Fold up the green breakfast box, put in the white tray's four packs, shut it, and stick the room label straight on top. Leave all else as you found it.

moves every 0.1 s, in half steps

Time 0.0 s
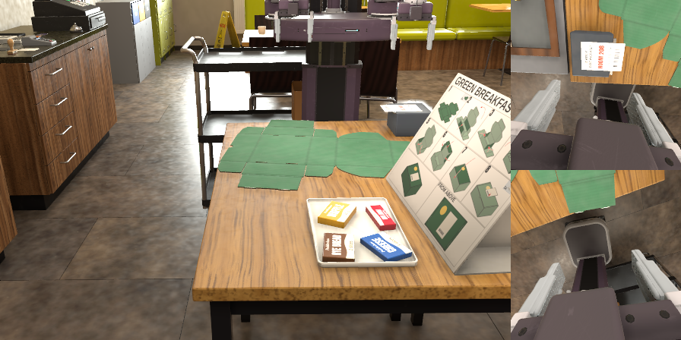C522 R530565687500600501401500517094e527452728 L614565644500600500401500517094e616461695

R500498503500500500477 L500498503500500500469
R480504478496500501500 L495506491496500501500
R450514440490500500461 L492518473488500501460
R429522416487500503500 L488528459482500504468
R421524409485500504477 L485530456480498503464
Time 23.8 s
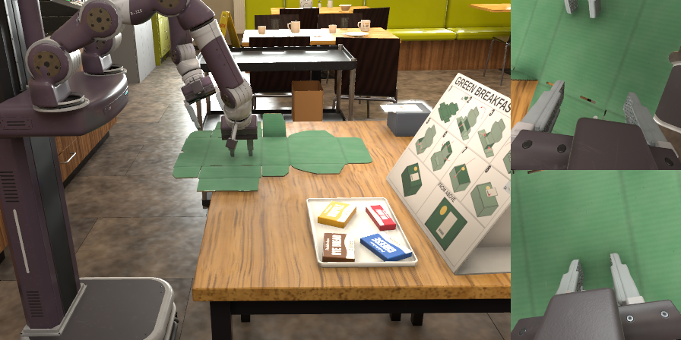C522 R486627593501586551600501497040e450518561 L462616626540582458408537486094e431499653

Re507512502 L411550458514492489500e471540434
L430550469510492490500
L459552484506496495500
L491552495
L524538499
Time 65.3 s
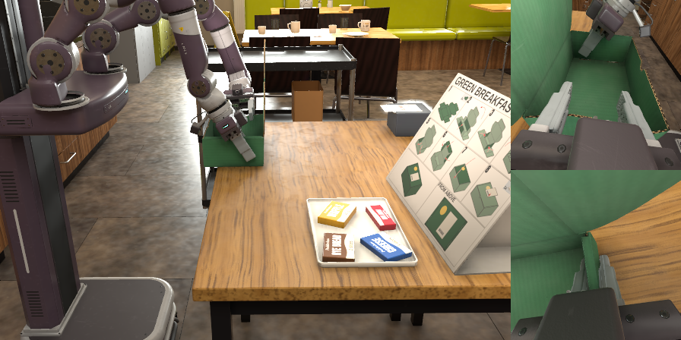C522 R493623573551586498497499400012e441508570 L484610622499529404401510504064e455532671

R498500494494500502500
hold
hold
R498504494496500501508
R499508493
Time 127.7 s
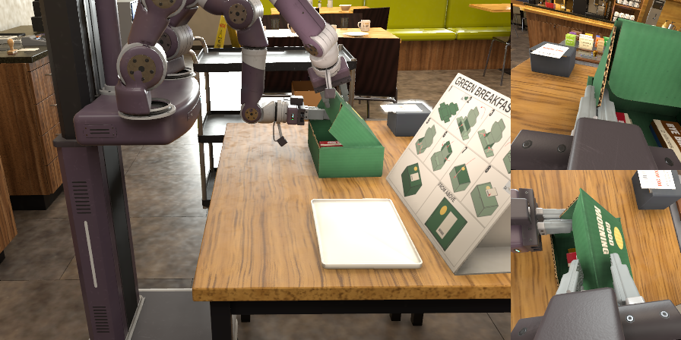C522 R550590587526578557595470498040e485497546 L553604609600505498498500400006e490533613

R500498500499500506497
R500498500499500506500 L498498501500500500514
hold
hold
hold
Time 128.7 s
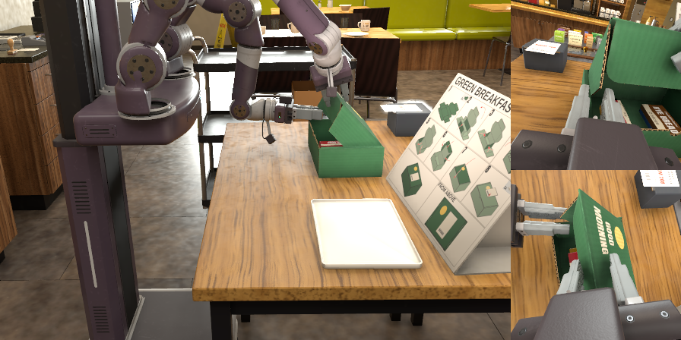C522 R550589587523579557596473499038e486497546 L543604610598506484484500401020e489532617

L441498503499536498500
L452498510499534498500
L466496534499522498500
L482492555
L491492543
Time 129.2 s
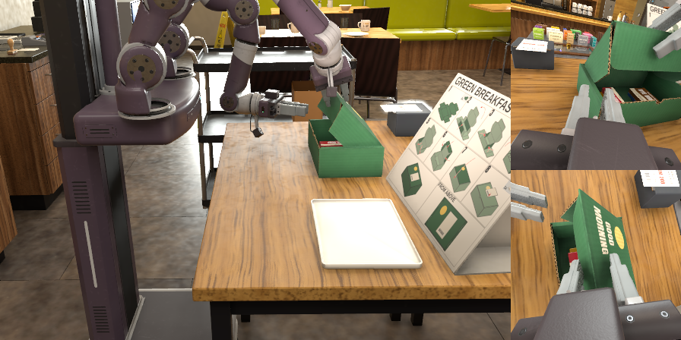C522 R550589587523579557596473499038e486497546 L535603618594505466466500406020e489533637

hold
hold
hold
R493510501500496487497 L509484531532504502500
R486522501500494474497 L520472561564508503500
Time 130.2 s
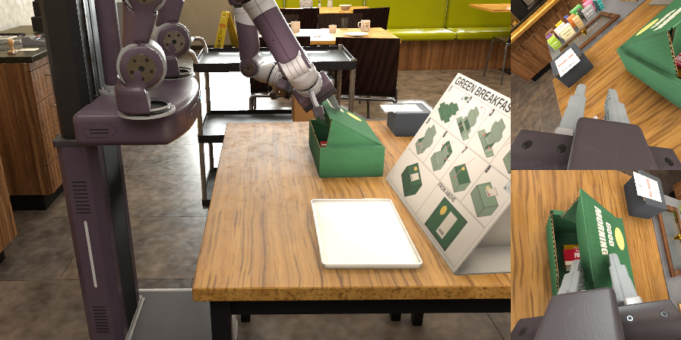C522 R546599587546567558582443501037e479503546 L550597637589537474455568442029e480510648

R489526499499500483513 L577494536575508505500
R487516500501500507500 L589500529569506504500
R487506500499500534514 L602506519565506505500
R487500500500500548500 L615514511559506504500
R487502500500500551500 L615520504551504503500
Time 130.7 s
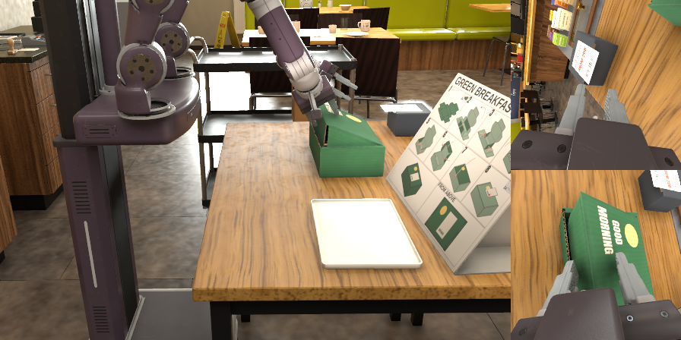C522 R543601587532575558592460501054e482503546 L577599644587550494450586493029e487512642

R484508500500500548500 L573514499531502501500
R482514499499500541500 L525502496
R480520498499500524500
R483528498499500508503
R487530500
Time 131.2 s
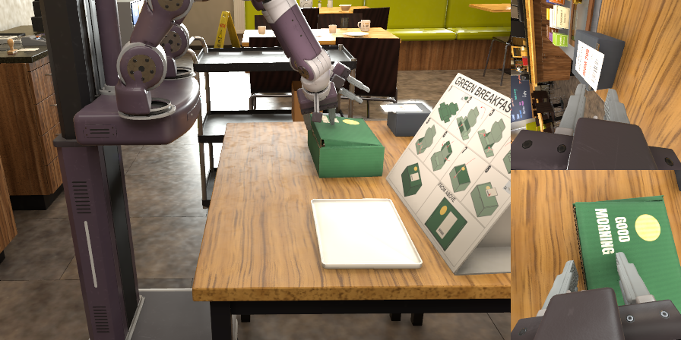C522 R539606587514581557598482501056e490503547 L583600643587550498450587501029e491516640

R493526501
R496520501
R497514500
R497508500
hold
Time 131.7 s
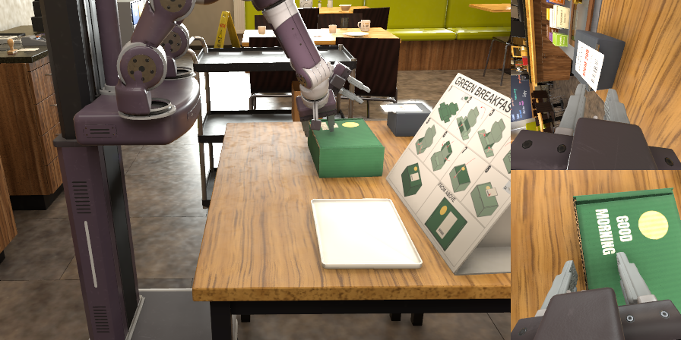C522 R539610587514580558598482501056e492506547 L583601643587550498450587501029e492516640

hold
R497500500
hold
L498496501
hold
L498496501
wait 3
R495476494 L515520496499500470500
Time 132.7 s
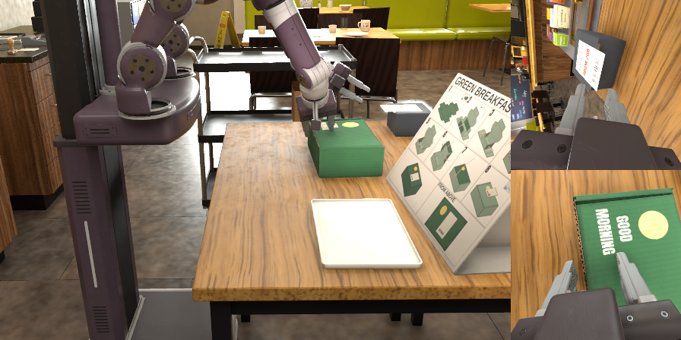C522 R539610587514581558598482501056e492506547 L583600643587550498450587501029e492516640

R493452491 L532538495499500440496
R496438488 L533546497500500432500
R502440483500500503481 L530538497500500439500
R534452456499502506500 L530526497501500459500
R568468424499502506477 L533512497500500477500
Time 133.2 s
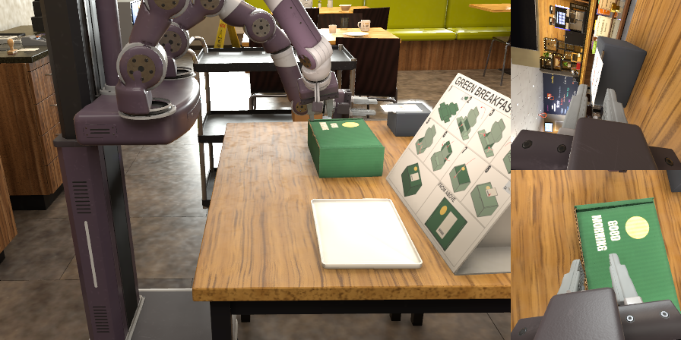C522 R541597582513581557599484500037e487498543 L593610643600504497496600500025e501547641

R587476406499504508500 L540502496
R588478405499506508482 L540500496500498497475
R588476405498506507500 L524498499
R582476413498504507500 L506498498500500500500
R551484445498504504500
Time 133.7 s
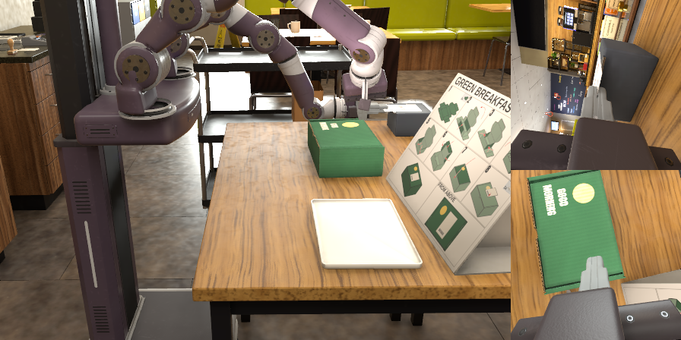C522 R564592558509583556600492497000e499508531 L600610642600500498500600500000e504553640

R517494479 L499494498
L494476499
R498498501499500498500 L490454500501502504500
L487432500500500513500
L485420494500500516500
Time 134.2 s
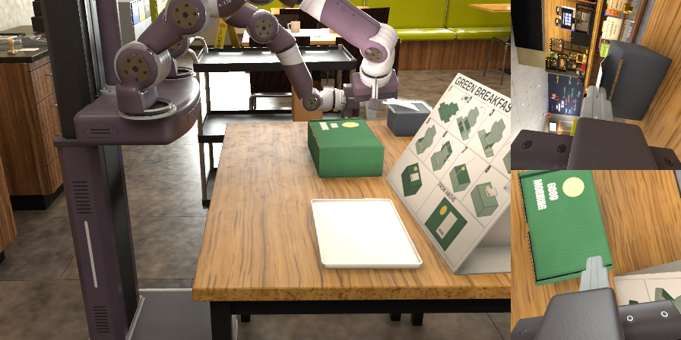C522 R566591555509583555600492496000e500510530 L599602642600504498496600500000e502543640

L455442469500500510500
L420472443501498504500
R497498500 L402488430
L399488427500498500500
L399490427499498498500
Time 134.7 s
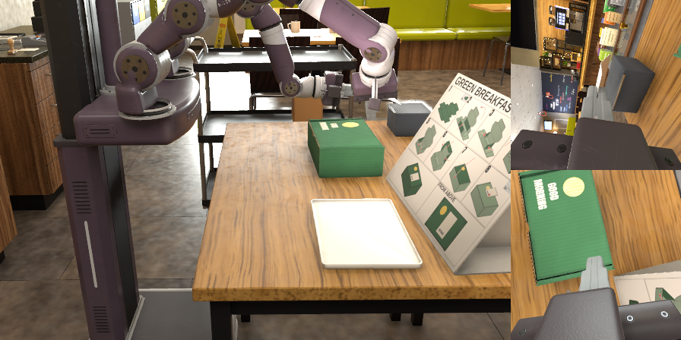C522 R566591555509583555600492496000e500510530 L579593629600510499490600500000e491526631

R498498501 L399490429e449478448
L399492429502498499500
L402492427
L413494421500498497500
L428498414499498498500
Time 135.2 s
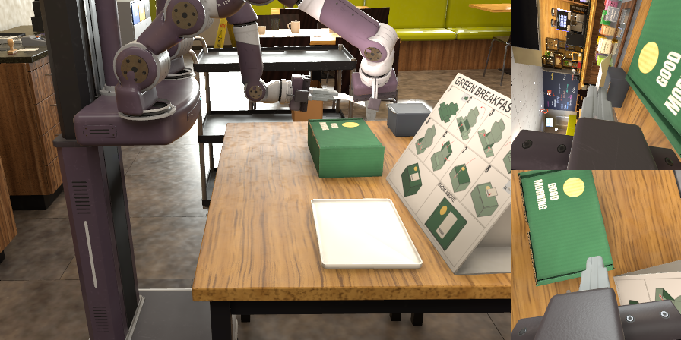C522 R566591555509583555600492496000e500510530 L554592610600509501491600500000e478520616

L449504403
L470510397
L487514399
L497516406
L500516422
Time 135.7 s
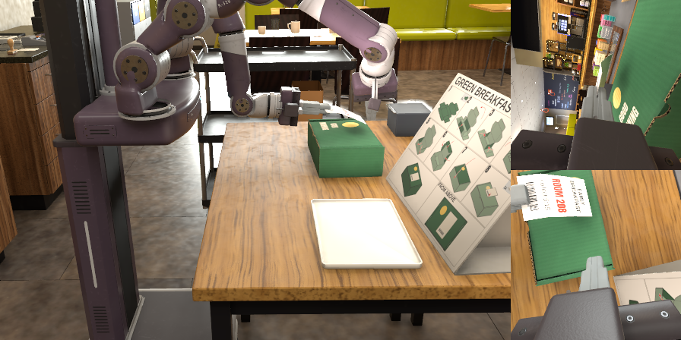C522 R566591555509583555600492496000e500510530 L547595584600509503491600500000e473524598

L497512438
L497506464
hold
hold
hold
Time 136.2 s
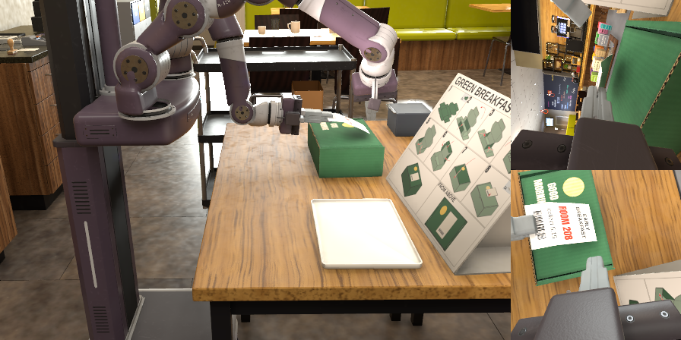C522 R566591555509583555600492496000e500510530 L547596575600509502491600500000e472527593

hold
hold
R498498504 L498498504
hold
hold
hold
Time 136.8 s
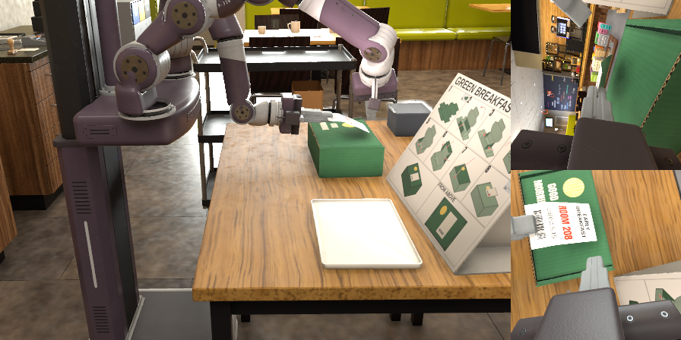C522 R566591555509583555600492496000e500510530 L547596575600509502491600500000e472527593

R498518555 L496518501501500507500
R494540606 L491536502500500513500
R495560613 L490544503500498516500
R496566589 L490540503500498516500
R497562551502500499500 L493524501500500510500
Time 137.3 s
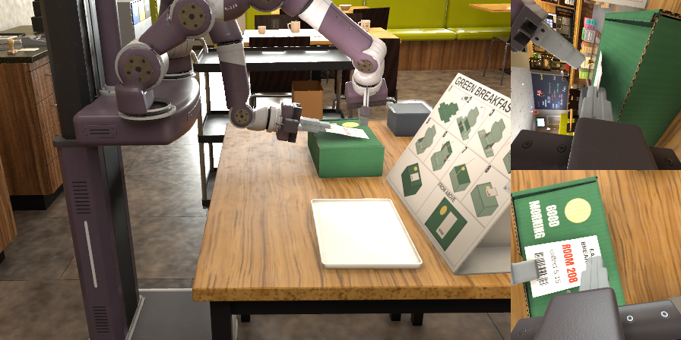C522 R566603576509583555600492496000e504515541 L545605576598519503481598500000e472529591

R496548521
R498526504
R498508501 L497498500500500500510
L497496500500500500509
L496492501
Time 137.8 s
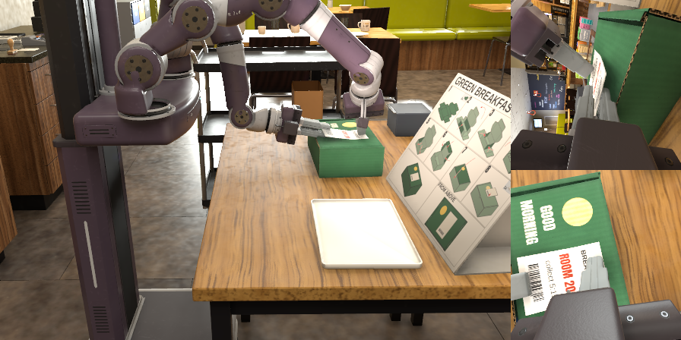C522 R566608578509583555600491496000e505519542 L545606576598521503479598500009e473529591

L483490501
L469492499
L460492498
R497506502 L462490507500500503518
R486492501 L476480544498500514500
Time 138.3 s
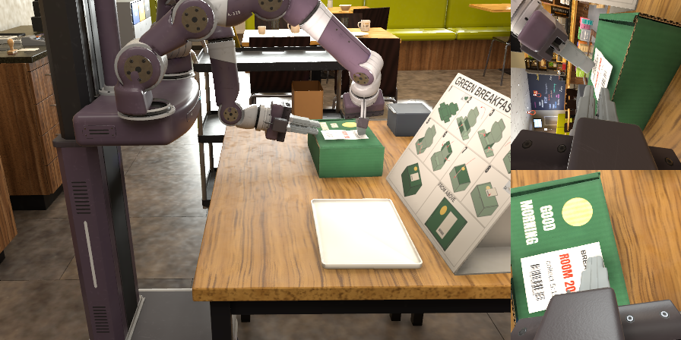C522 R566608578509583555600491496000e505519542 L537604576598522503478598500010e468526591

R471480502 L493468582498498527533
R453484501 L499460605498496530500
R443500502 L500456610498492527517
R457516501 L504454609499486524500
R484522500 L509450605498482520517
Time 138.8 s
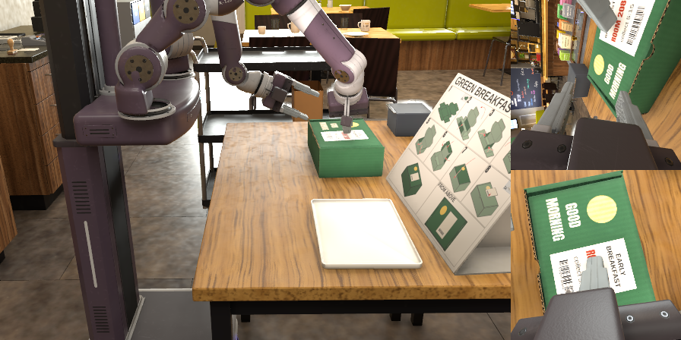C522 R556608578510583555600491496000e500512542 L537594601590544506456590497060e465504611

R499516498 L511448605498478517500
R497506500 L511448605500476516517
R486494498 L511448605498476514500
R472480499 L511450598498478514500
R453484499 L504464563499484508500
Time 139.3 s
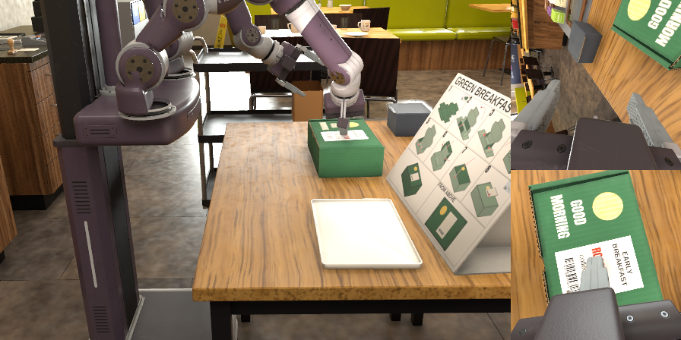C522 R553607578509583555600492496000e499510542 L540581627580557520445582486094e458490626

R443500499 L497484525
R459516499
R484520500
R497516500
hold
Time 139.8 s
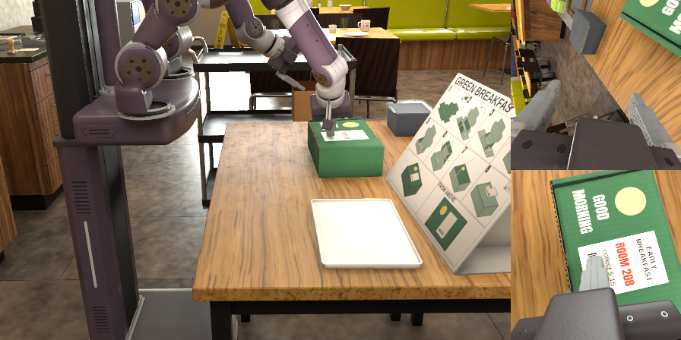C522 R545609578510583556600491496000e496508542 L540580630579557523445582484094e458489627

L500498500
hold
L500498500
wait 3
L502498499
hold
L500500497
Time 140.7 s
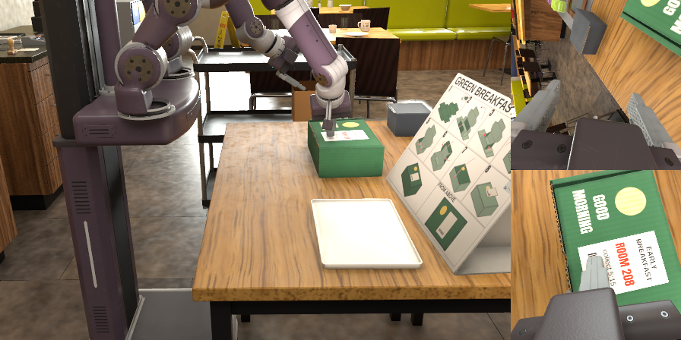C522 R545609578510582556600491496000e496508542 L540579630579557523445582484094e458489627

hold
hold
hold
R497472477498500501510
R496438452498500501530
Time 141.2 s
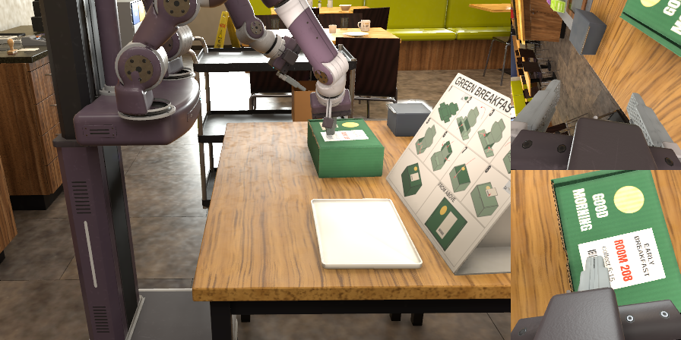C522 R545605575509583555600491496015e495506541 L541580630578558523445582484094e458489627

R494426424
R489440405500500500522
R489448395
R490450393498498501521
R490450393
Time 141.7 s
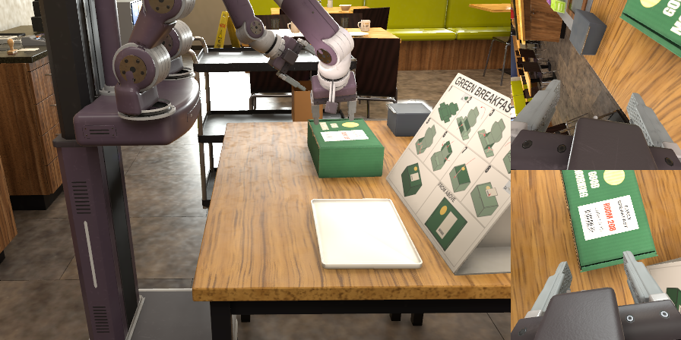C522 R543590550509583555600491496072e487497529 L541580630579557523445582484094e458489627

R490450393498500501521
R490450393
R489452399
R492470435
hold
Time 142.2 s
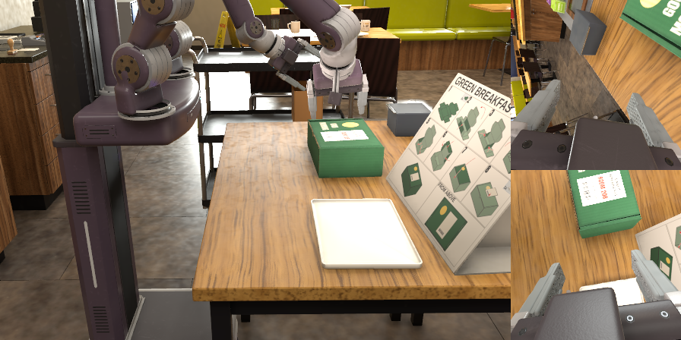C522 R541580528509583555600491496094e482494518 L541579630579557523445582484094e458489627

hold
hold
hold
R497496500
hold
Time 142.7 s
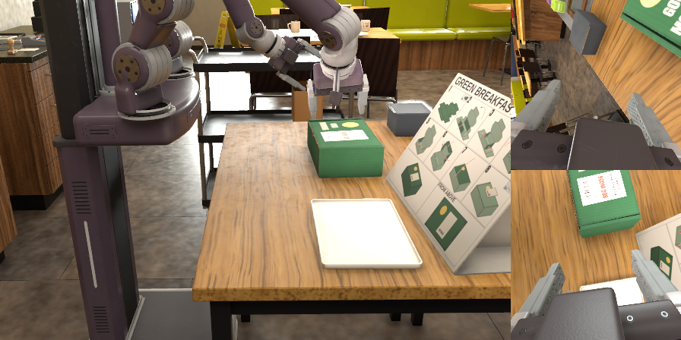C522 R541580528509583555600492496094e482494518 L541580630579557523445582484094e458489627

hold
hold
hold
hold
hold
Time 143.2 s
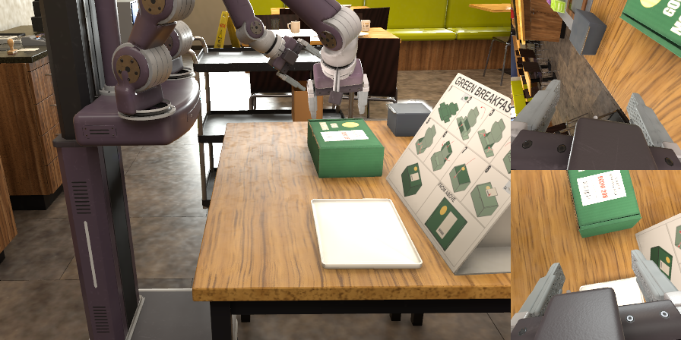C522 R541580528509583555600492496094e482494518 L541580630579557523445582484094e458489627

hold
hold
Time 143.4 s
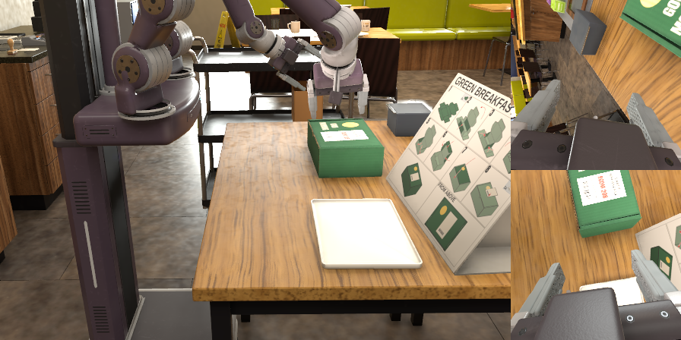C522 R541580528509583555600492496094e482494518 L541580630579557523445582484094e458489627

hold
hold
hold
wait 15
L498498501
done
